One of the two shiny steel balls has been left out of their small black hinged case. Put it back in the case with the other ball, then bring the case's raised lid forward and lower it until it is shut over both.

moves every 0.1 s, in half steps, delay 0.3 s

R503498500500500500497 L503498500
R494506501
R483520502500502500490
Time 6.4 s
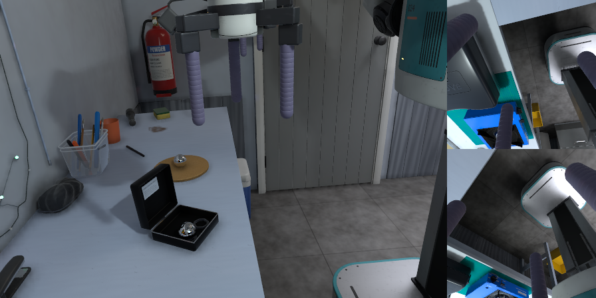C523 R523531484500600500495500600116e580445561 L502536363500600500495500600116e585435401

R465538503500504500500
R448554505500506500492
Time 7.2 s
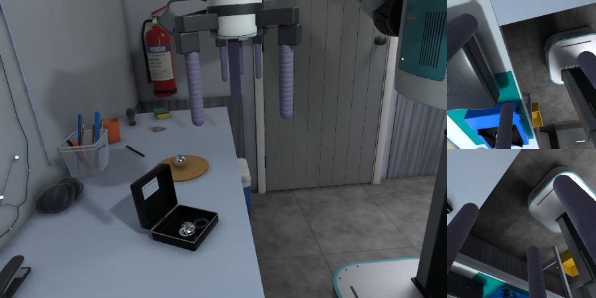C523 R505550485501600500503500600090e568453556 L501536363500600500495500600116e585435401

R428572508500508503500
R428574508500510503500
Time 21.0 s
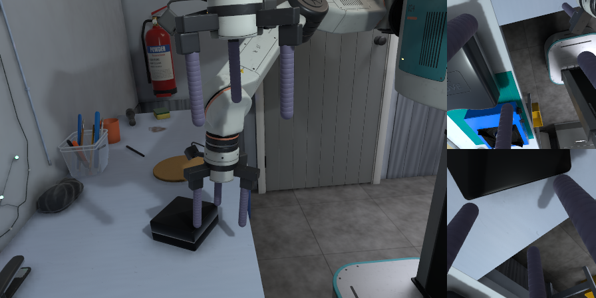C523 R488603399489599499492500600090e547507477 L502536362500600500495500600116e585435401

R528426526
R527438524501500498504
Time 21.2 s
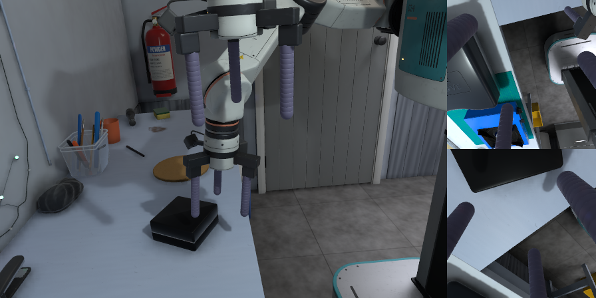C523 R489596400489599499492500600103e547502479 L502536362500600500495500600116e585435401

R521456519
R513472513
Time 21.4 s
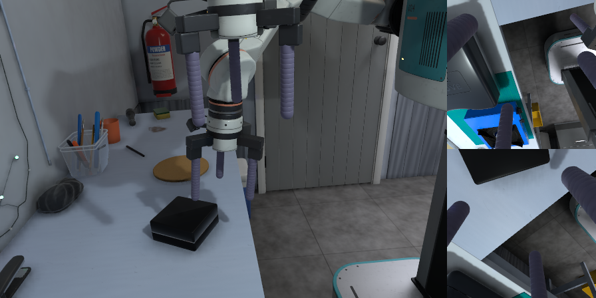C523 R491590401489599499492500600108e546494484 L502536362500600500495500600116e585435401

R508486506
R505494504
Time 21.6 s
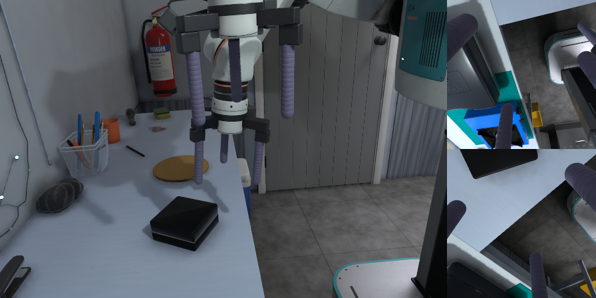C523 R494580404489599499492500600116e546487488 L502536363500600500495500600116e585435401

hold
hold
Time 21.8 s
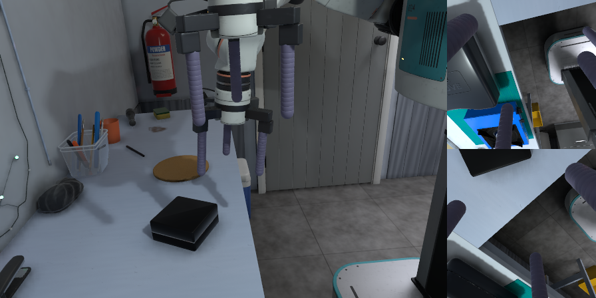C523 R495577406489599500492500600116e546485489 L502536363500600500495500600116e585435401

hold
hold
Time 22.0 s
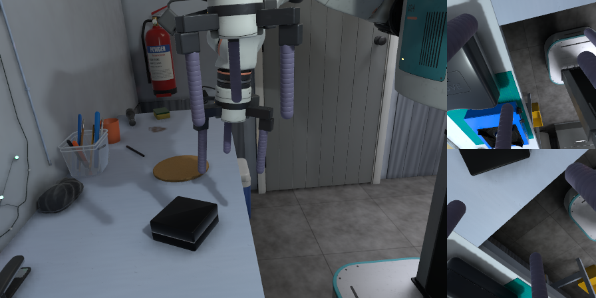C523 R496577406489599500492499600116e547484490 L502536362500600500495500600116e585435401

hold
hold
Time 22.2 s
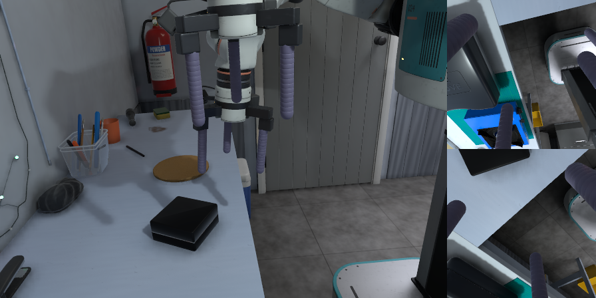C523 R496577406489599500492499600116e547484490 L502536362500600500495500600116e585435401

hold
hold
